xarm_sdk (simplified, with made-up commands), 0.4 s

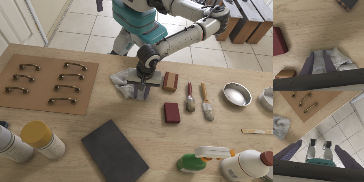R 366 69 250, 0 0 -100, 0 -100 0, 128. L 405 485 14, -1 -1 -100, 71 -71 0, 32. Camera 728 748 666, -41 -37 -83, -75 65 8
right.set_servo_cartesian([365.6, 69.1, 250.5, -179.9, -0.1, 0.0])
right.set_gripper_position(850)
left.set_servo_cartesian([405.4, 485.5, 13.6, -179.9, 0.9, 44.9])
left.set_gripper_position(215)

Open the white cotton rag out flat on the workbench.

right.set_servo_cartesian([366.0, 69.8, 250.1, -180.0, 0.0, 0.0])
left.set_servo_cartesian([417.5, 497.8, 8.6, -180.2, 0.0, 44.9])
